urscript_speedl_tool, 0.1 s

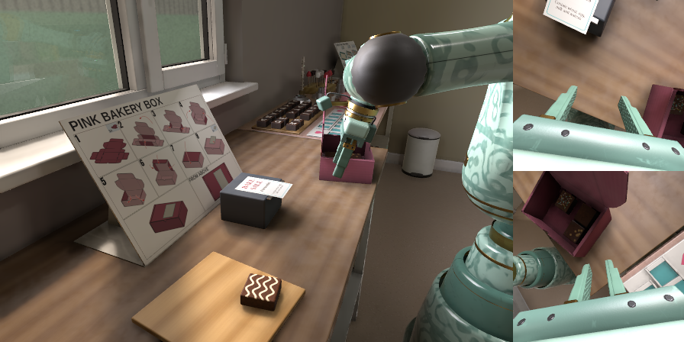R 352 279 1200, -26 89 -38, -62 15 77, 24. L 192 311 758, -25 97 6, 20 -1 98, 70. Base. Camera 425, 0 39 92, 100 0 0

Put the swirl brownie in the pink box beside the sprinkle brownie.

speedl(in_tool([0.000, 0.000, 0.000, 0.00, 0.00, 0.00]), a=5) # right
rq_move(199) # right
speedl(in_tool([0.066, -0.280, 0.034, 0.00, 0.00, 0.04]), a=5) # left
rq_move(92) # left
set_base([0.000, 0.000, 0.00])
